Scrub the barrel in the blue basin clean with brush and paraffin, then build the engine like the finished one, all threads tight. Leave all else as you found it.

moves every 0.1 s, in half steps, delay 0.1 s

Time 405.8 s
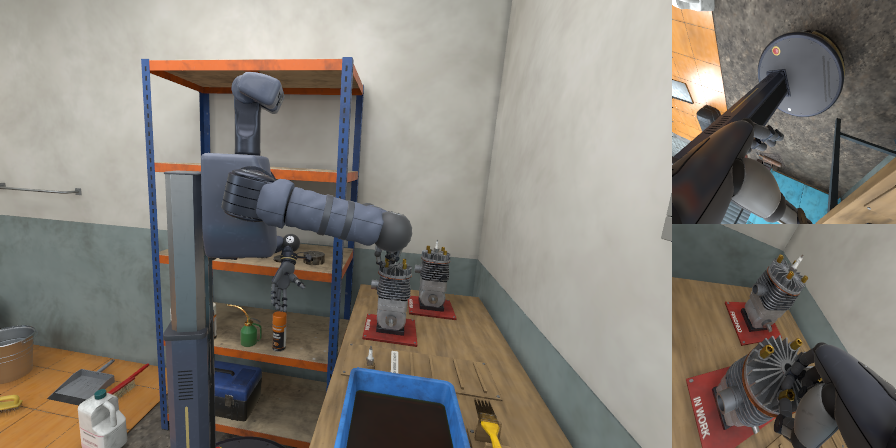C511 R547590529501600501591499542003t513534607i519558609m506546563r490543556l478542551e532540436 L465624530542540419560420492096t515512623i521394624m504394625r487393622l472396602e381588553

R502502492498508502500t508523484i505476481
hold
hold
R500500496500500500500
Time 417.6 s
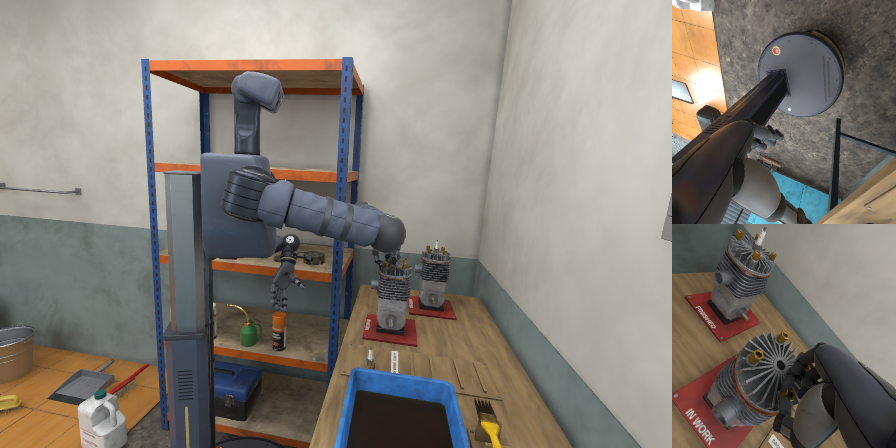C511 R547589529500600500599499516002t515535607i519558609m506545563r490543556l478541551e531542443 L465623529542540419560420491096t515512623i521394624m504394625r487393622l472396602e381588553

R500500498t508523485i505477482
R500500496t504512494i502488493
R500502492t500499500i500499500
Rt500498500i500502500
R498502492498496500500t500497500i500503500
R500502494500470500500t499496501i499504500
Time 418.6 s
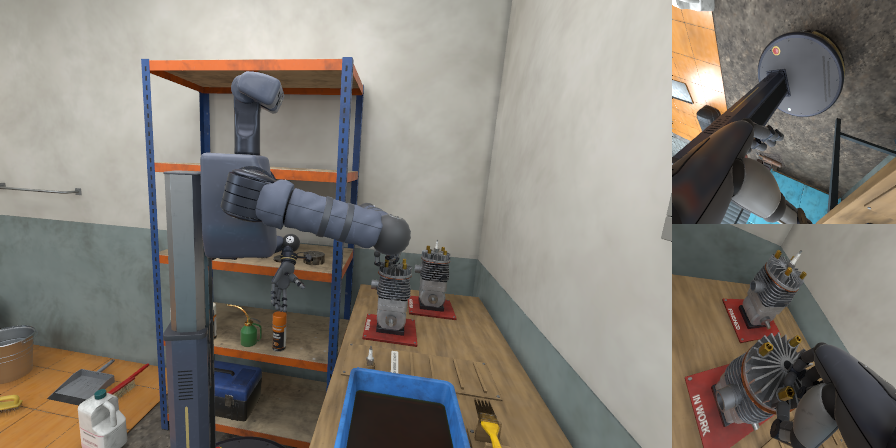C511 R547590528500600500586500550010t515529607i518565608m506544566r490542558l478541553e532541434 L465624529542540419560420491096t515512623i521394624m504394625r487393622l472396602e381588553

Rm500500506r500500504
R498500502500498500500t501500500r500501503l500501503
Rr500500502l500500502
Rt501501500m500500501r500499502
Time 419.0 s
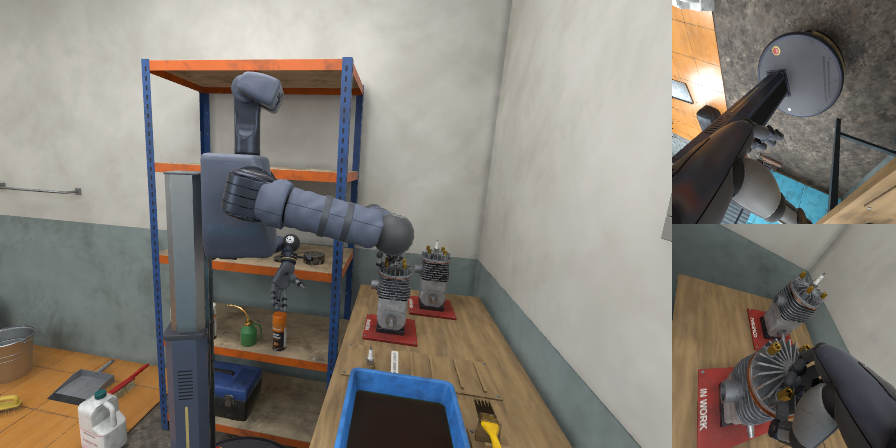C511 R547590528500600500575500566010t517529606i518565608m506544573r490541564l478539558e532540430 L465623529542540419560420491096t515512623i521394624m504394625r487393622l472396602e381588553

R502500498t500504499i500496499
R502500496t500503500i500497500r500500501
Rt500504500i500495500
R500500500i500496501
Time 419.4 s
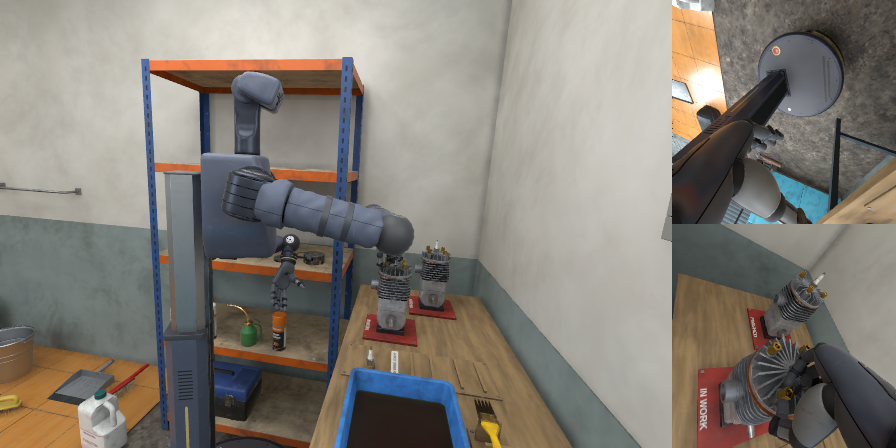C511 R547590528500600500576500566006t517532606i518563607m506543574r490540566l478539559e532540430 L465623529542540419560420491096t515512623i521394624m504394625r487393622l472396602e381588553

Ri501495500
Rt500502500i500500499
Rt500503498i501494497
Rt502513493i503486492m500500497r500500497l501500498
Rt503520487i505479486
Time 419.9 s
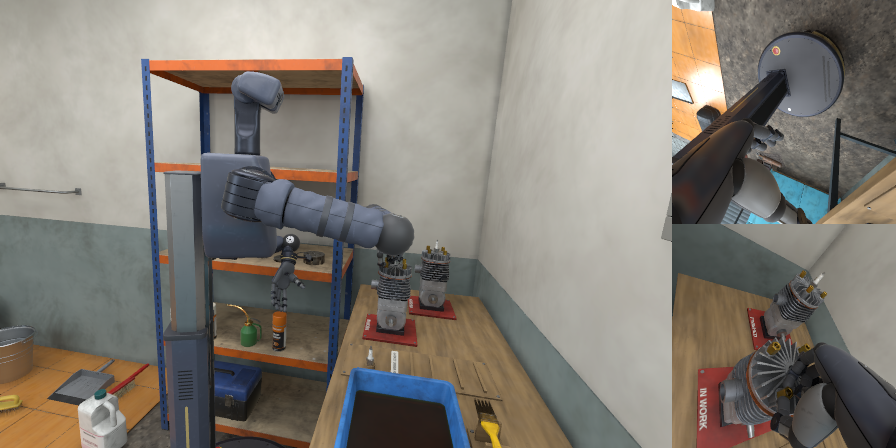C511 R548590528500600500576500565002t517535606i518559608m507543574r490540566l478539559e532540430 L465624529542540419560420491096t515512623i521394624m504394625r487393622l472396602e381588553

Rt503522486i505478484m500500497r500500497l501501497
Rt503523485i505476483m500500497r500500497
Rm500500497r500500497l500500498
Rt503523484m500500497r500500497l500500498
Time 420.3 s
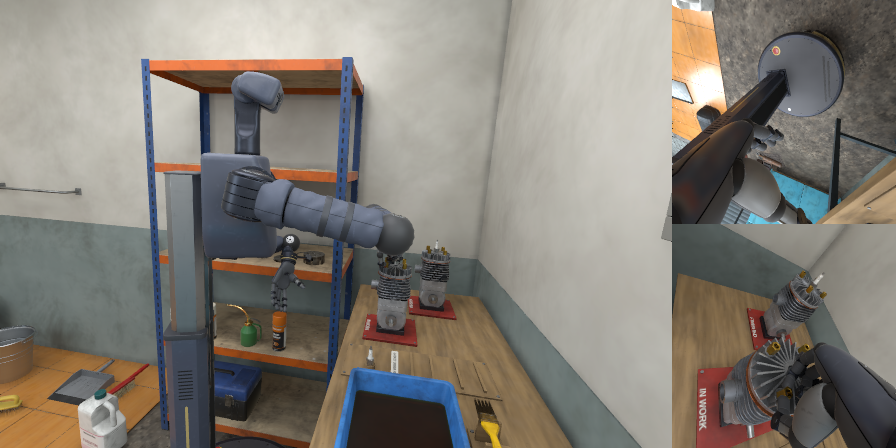C511 R548590528500600500576500566001t518535606i518559608m507544570r490540562l479540556e532540430 L465624529542540419560420491096t515512623i521394624m504394625r487393622l472396602e381588553

R498502500500502500500i505476482m500500497r500500497l500500498
R498502500500516500500
R498500500500530500500m500500497r500501498l500501498
R498502500500536502500
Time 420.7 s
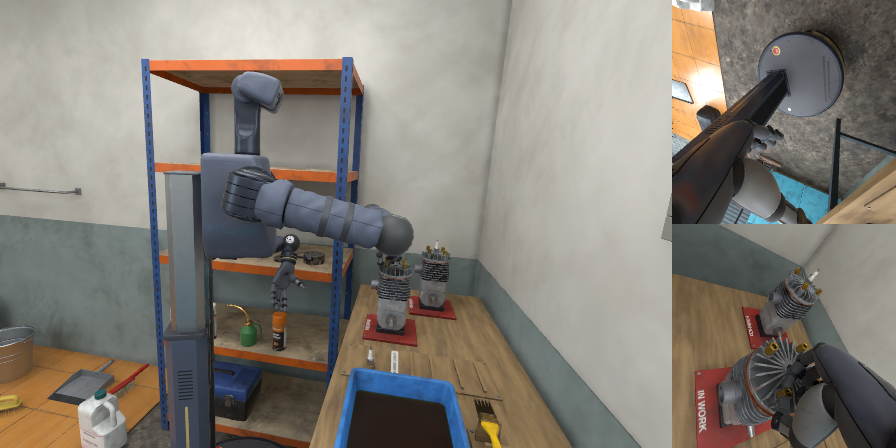C511 R548590528501600500579499562001t517535606i519559609m507544566r490540559l479540554e532540431 L465624529542540419560420491096t515512623i521394624m504394625r487393622l472396602e381588553

R498502498500534502500
R498502498498522500500m500501498r499501499l500501499
hold
hold
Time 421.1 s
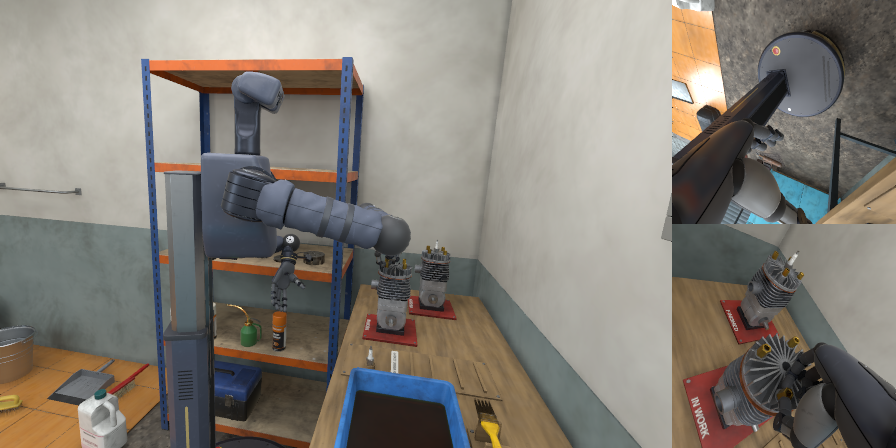C511 R547589528501600500591499542001t515535606i519559609m507544563r490541557l478542552e532542435 L465624530542540419560420492096t515512623i521394624m504394625r487393622l472396602e381588553

R500502496500514502500t506523483r500501499l500500499
R500502496500528502500e499498522
R500502496498534500500
R500502496498532500500
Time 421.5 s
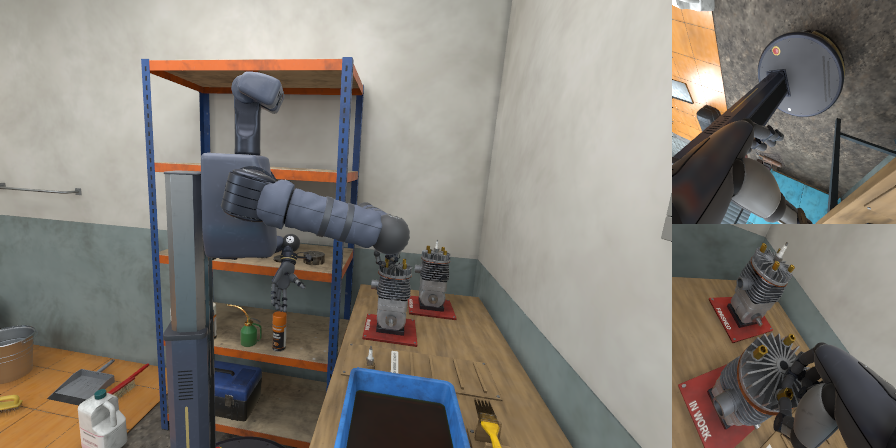C511 R547589528500600501594500534002t515535606i519559609m507545563r490542556l478542551e532542438 L465624530542540419560420492096t515512623i521394624m504394625r487393622l472396602e381588553

R500502494500520500500
R500502494
Rt509524483r500501500
R500502494498502502500
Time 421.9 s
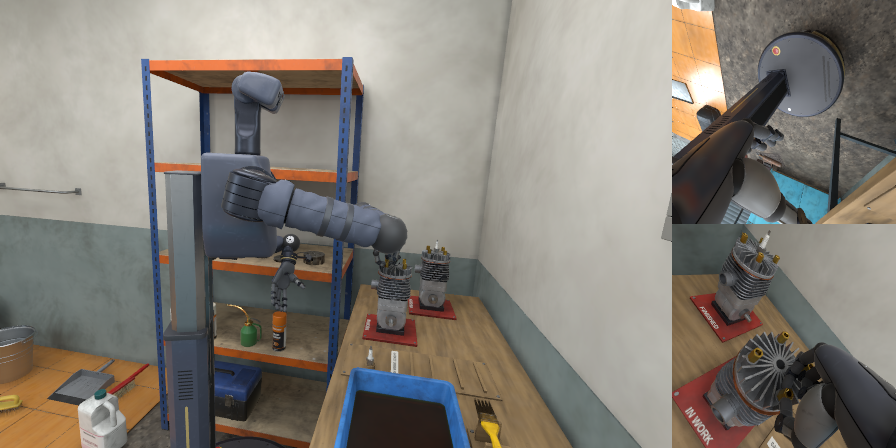C511 R547589528501600501598499520002t514535606i519559609m507545563r490542556l478542551e531542441 L465624530542540419560420492096t515512623i521394624m504394625r487393622l472396602e381588553

hold
hold
R500502494500514500500
R500502494500524500500
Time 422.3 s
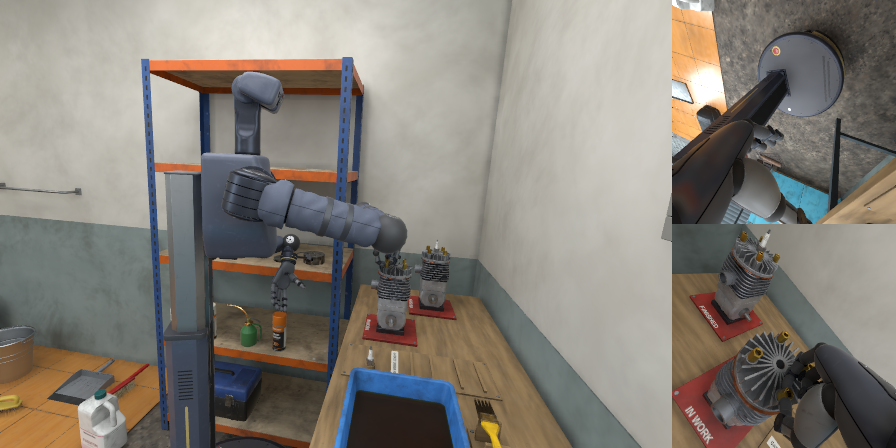C511 R547589528500600500598500518002t514535606i519559609m507545563r490543556l478542551e531542442 L465624530542540419560420492096t515512623i521394624m504394625r487393622l472396602e381588553

R500502494498528500500
R500502494498528502500
R500502492500520502500
hold
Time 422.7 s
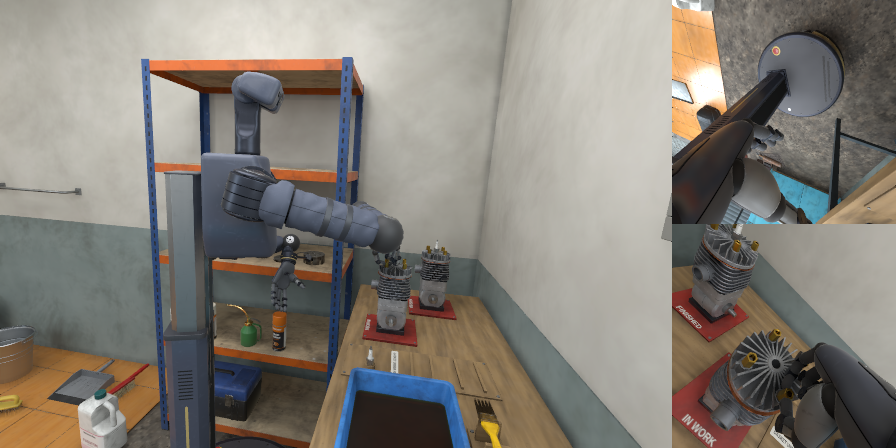C511 R547589528501600500600499502002t513535606i519559609m507545563r490543556l478542551e530543446 L465624530542540419560420492096t515512623i521394624m504394625r487393622l472396602e381588553

Rt511524482
hold
hold
R500500498500500500500
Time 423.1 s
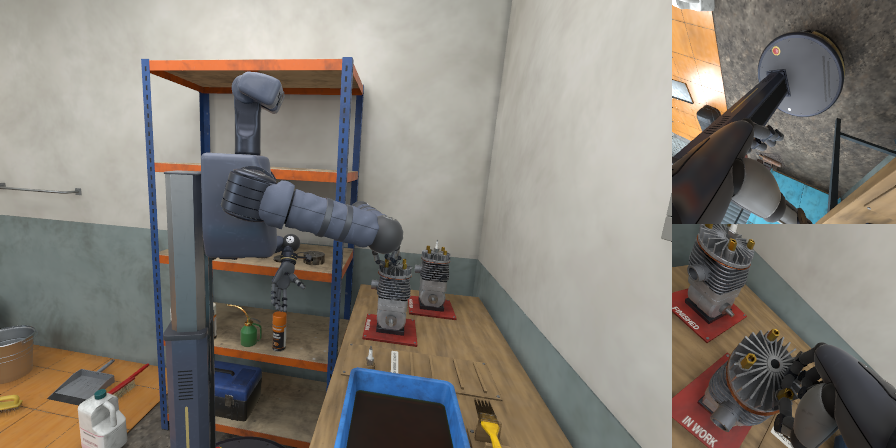C511 R547589528501600501600499499002t515535607i519559609m507545563r490543556l478542551e530544447 L465624530542540419560420492096t515512623i521394624m504394625r487393622l472396602e381588553

hold
hold
hold
R500500500500500500500
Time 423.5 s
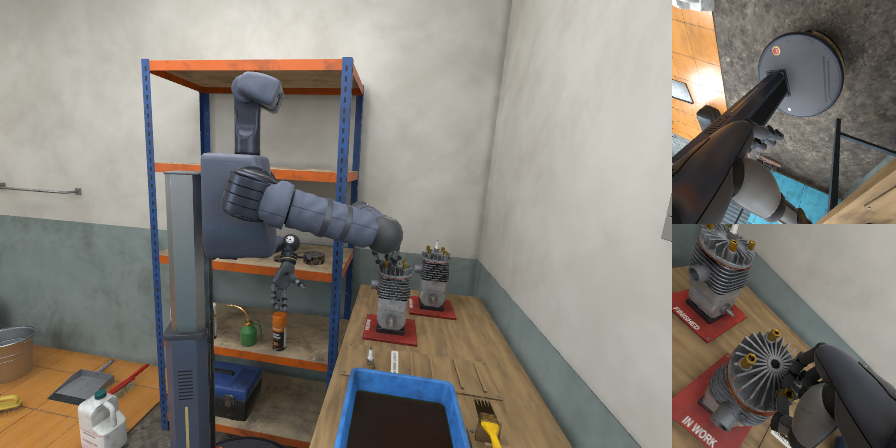C511 R547589528501600501600499499002t518534607i519559609m507545563r490543556l478542551e530544447 L465624530542540419560420491096t515512623i521394624m504394625r487393622l472396602e381588553

hold
hold
hold
Rt506524484i504477483
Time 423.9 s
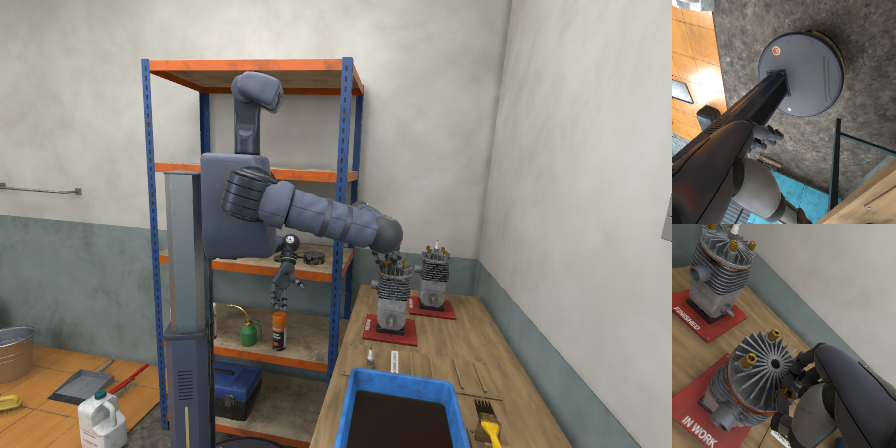C511 R547589528501600501600499500002t518534607i519559609m507545563r490543556l478542551e530544447 L465623529542540419560420491096t515512623i521394624m504394625r487393622l472396602e381588553

R500500498t503513493i501488493
R500500494498504502500t500499500i500499500
R500502492t500498500i501501500
Rt500497500i501503500
Rt500496501i500505500
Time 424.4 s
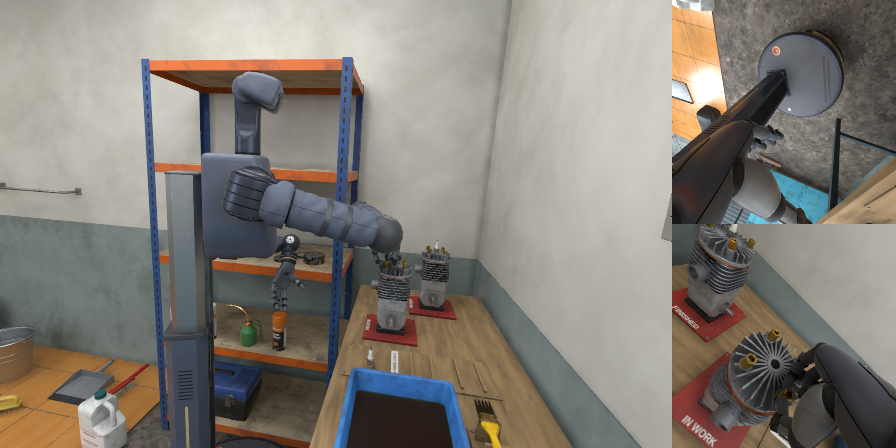C511 R547590528500600500600500499004t518533607i518559609m507545563r490543556l478542551e530544447 L465624530542540419560420492096t515512623i521394624m504394625r487393622l472396602e381588553

Rt500494501i499507499m500499503r500499502l500499502
R500500500t500497499i499505499m500499507r500498504l500499503
Ri499502499m500499509r500498507l501498506
Rl501499504
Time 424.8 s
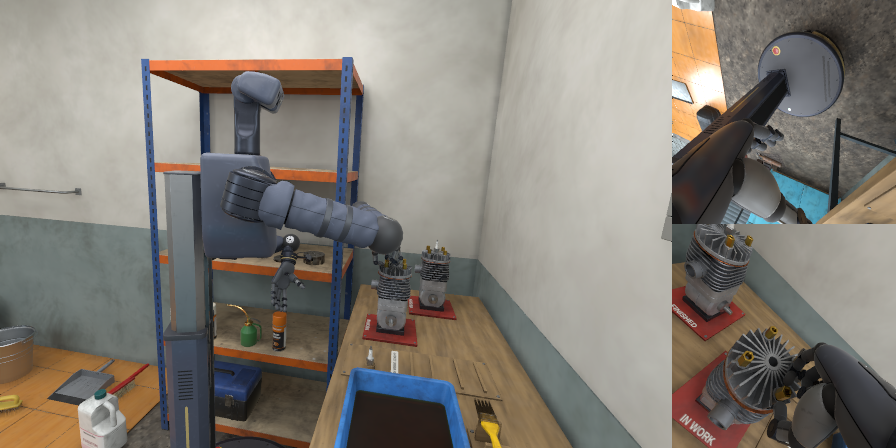C511 R547590527500600500600500498012t518528607i518566608m507544566r490542558l478541552e530544447 L465623529542540419560420491096t515512623i521394624m504394625r487393622l472396602e381588553

Rm500500504l500500503
Rm500500503r500500502l500500502
Rr500500502
hold
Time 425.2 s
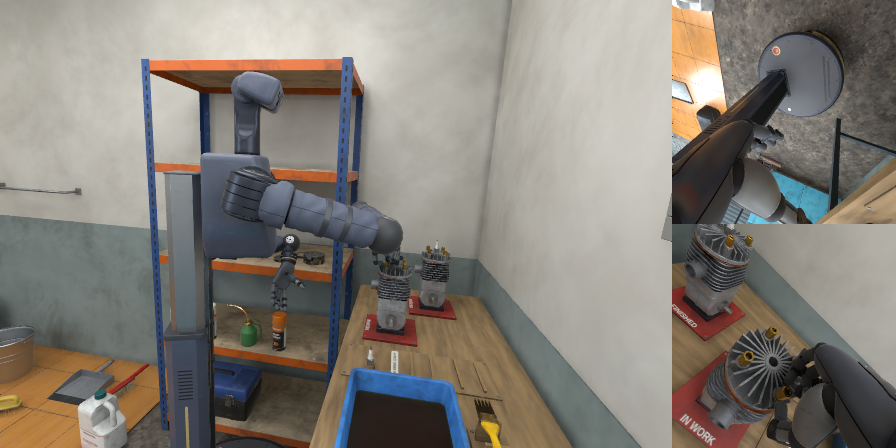C511 R547590527500600500600500498012t518528606i517566608m507543574r490541564l478540558e530544447 L465623529542540419560420491096t515512623i521394624m504394625r487393622l472396602e381588553

R500498500r500499501l501500501
R500490500500490500500
R500478500500476500500
R500476502500468500500l500499501
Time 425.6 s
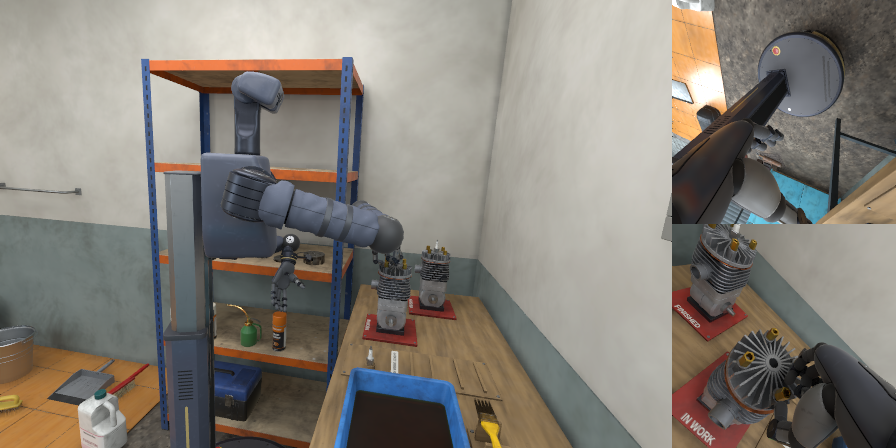C511 R547588527500600500600500504012t518528606i517566608m507543574r490540566l479540559e530543446 L465624530542540419560420492096t515512623i521394624m504394625r487393622l472396602e381588553

R502480506500466500500
R503488512500464500500
R505494518500462500500
R505498522500462500500e503490488
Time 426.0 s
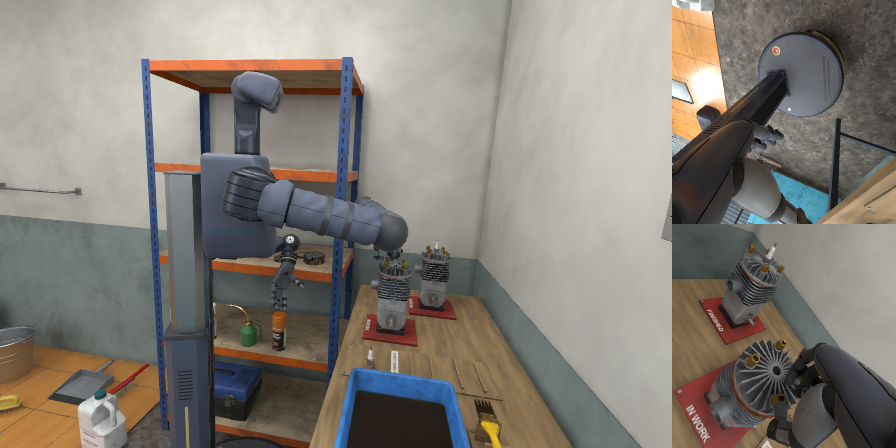C511 R548585529500600500595500530012t518528606i517566608m507543574r490540566l479539560e532541441 L465623529542540419560420491096t515512623i521394624m504394625r487393622l472396602e381588553

R505500520502464500500e504490490
R503500520502464500500
R503500520500464500500
R505500520500464500500
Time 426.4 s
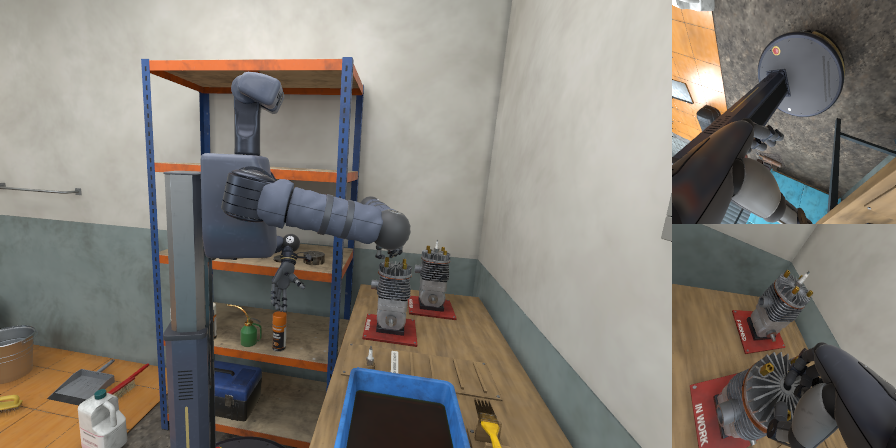C511 R549585534500600500583500556012t518528606i517566608m507543574r490540566l479539560e532539439 L465624529542540419560420491096t515512623i521394624m504394625r487393622l472396602e381588553

R505500522500466502500
R505500522502466502500
R503500522502464500500
R503502520500462500500
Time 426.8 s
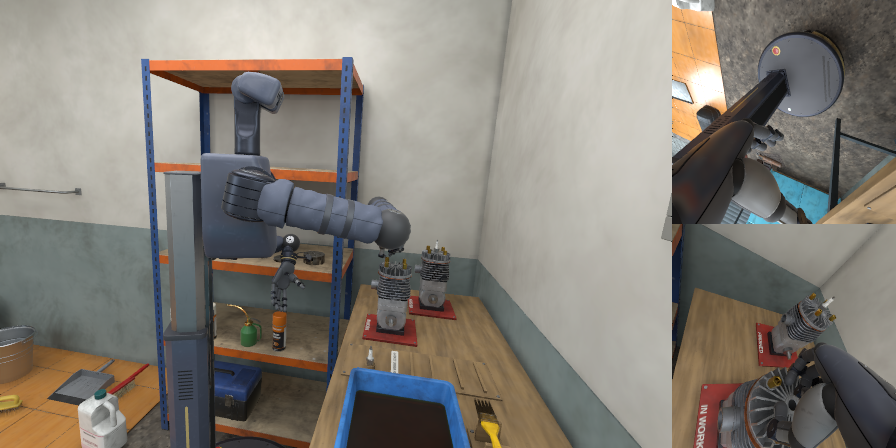C511 R550585539500600500565500576012t518528606i517566608m507543574r490540566l479539560e532539439 L465624530542540419560420491096t515512623i521394624m504394625r487393622l472396602e381588553

R505502520500462500500
R505504518500464500500e500494510
R503510514500466500500
R502518508502466500500
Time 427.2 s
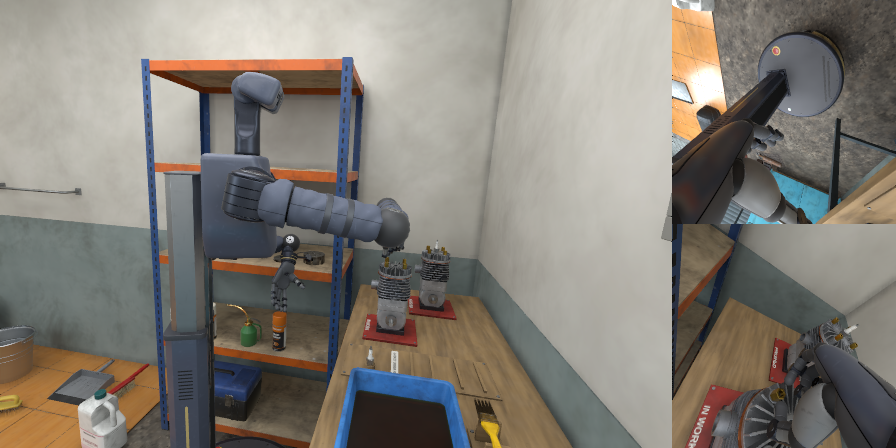C511 R550586543500600499541501591012t518528606i517566608m507543574r490540566l479539560e532538441 L465624530542540419560420491096t515512623i521394624m504394625r487393622l472396602e381588553

R500526502502464500500
R500522498500474500500
R500510498500488500500
hold
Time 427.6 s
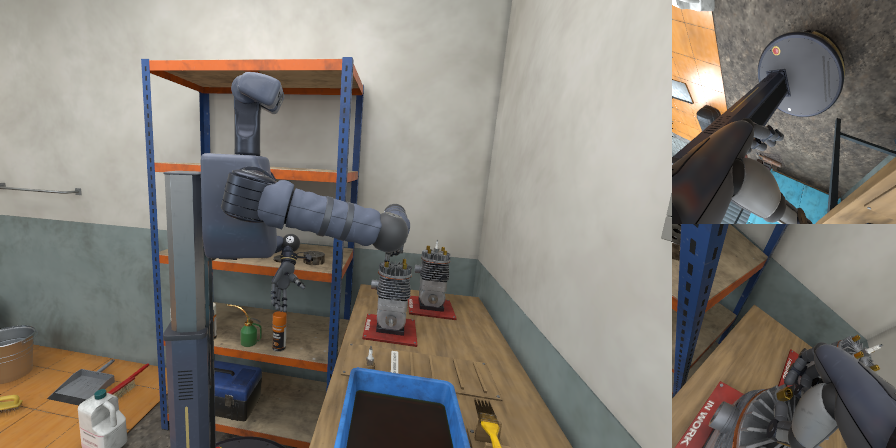C511 R551590543500600500521500598012t518528606i517566608m507543574r490540566l479539560e531541442 L465623529542540419560420491096t515512623i521394624m504394625r487393622l472396602e381588553

hold
Rt499503500i500496500
R500500500t500505498i501495498m500500499l500501499
Rt500503500i500497500m499500500l500501500
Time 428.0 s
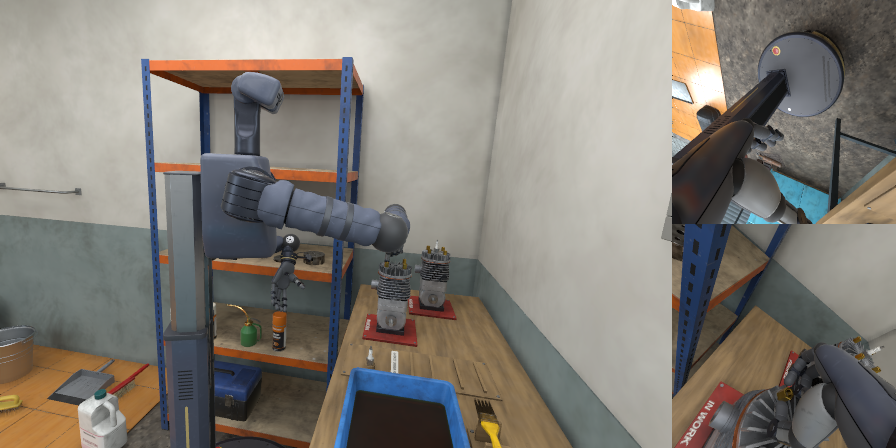C511 R551590544500600500520500598009t517529606i518564608m507543574r490540566l479539560e531541442 L465624530542540419560420491096t515512623i521394624m504394625r487393622l472396602e381588553

Rt501505498i501495498m500500499r500501499l500500499
Rt500500501i500500501m500500501r500500501l501500501
Rt500502499i501496499m500500499r500500499l501500499
Rt500497501i500497501m500501501r500500501l500500501
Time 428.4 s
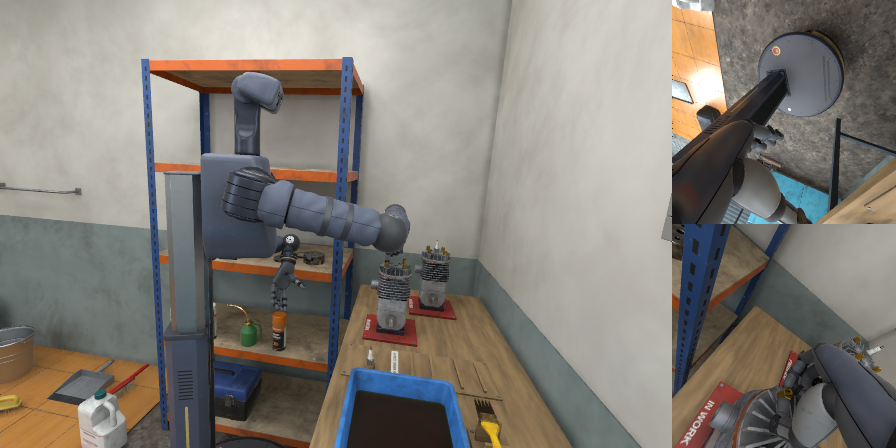C511 R551590544500600500520500598004t518533606i518561607m506543574r490540566l479539559e531541442 L465623529542540419560420491096t515512623i521394624m504394625r487393622l472396602e381588553

Rt500497501i500496501
Rt500500501i500501501
Rt501512496i502492495m500500498r500500498l500500498
Rt502521489i503484488m500500497r500500497l501500497
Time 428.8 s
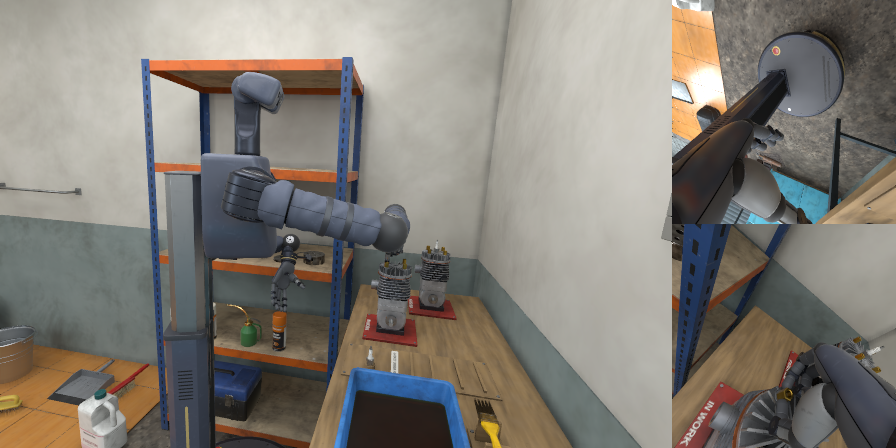C511 R551590544500600500520500598005t518532606i519559608m506544574r490540566l478539560e531541442 L465624530542540419560420492096t515512623i521394624m504394625r487393622l472396602e381588553

Rt503525484i504479484m500500497r500500497
Rm500500497r500500497l501501497
R498500500i504478484m500500497r500500497
Rm500500497r500500497l500500498
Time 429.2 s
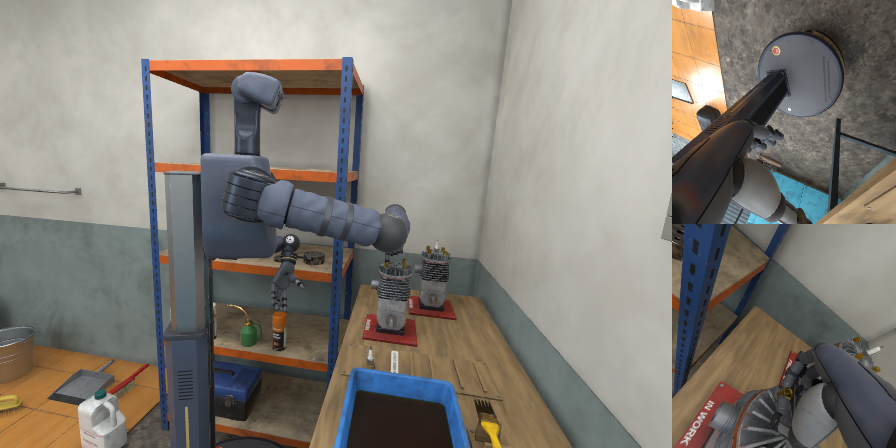C511 R551590543500600500520500598001t518535606i519559608m506544570r490540562l479540556e531541442 L465623529542540419560420491096t515512623i521394624m504394625r487393622l472396602e381588553

Ri505477483m500500497r500500497l500500498
R500502500498504500500m500500497l500500498
R500502500498520500500m500500497r500501497l500501498
R500502500500534500500
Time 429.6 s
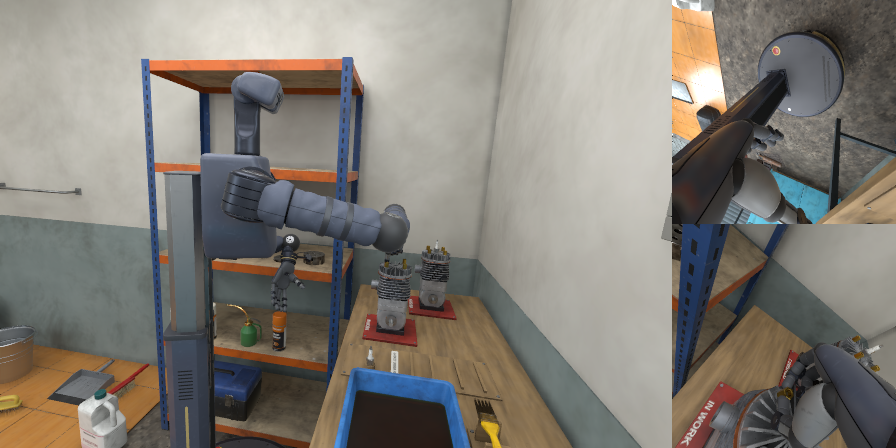C511 R550590543500600500523500597001t518535606i518559608m507544566r490540559l479540553e531541441 L465623529542540419560420491096t515512623i521394624m504394625r487393622l472396602e381588553

R500502500500540500500m500500497l500501498
R500502500500538500500m500501498r499501499
R500502500500522500500
hold
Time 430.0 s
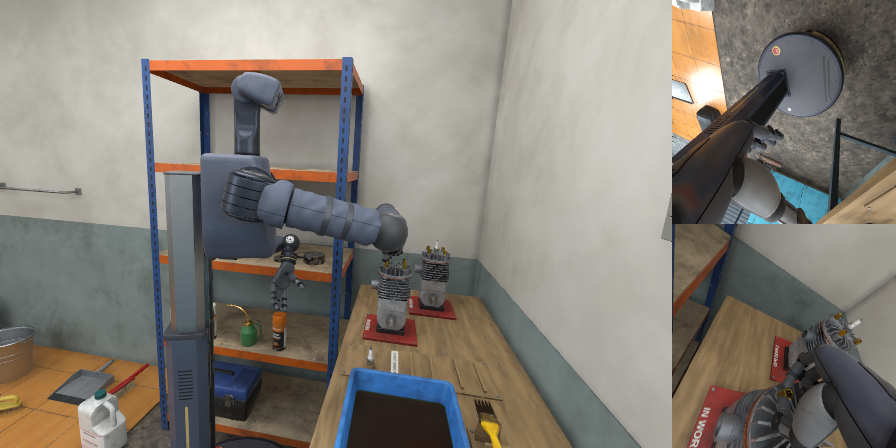C511 R550590543500600500548500587002t517535606i518559608m507545563r490541557l478541551e532541441 L465624529542540419560420491096t515512623i521394624m504394625r487393622l472396602e381588553

R500502500498502500500r500502499l500501500
hold
hold
R500502498500516500500e500496504
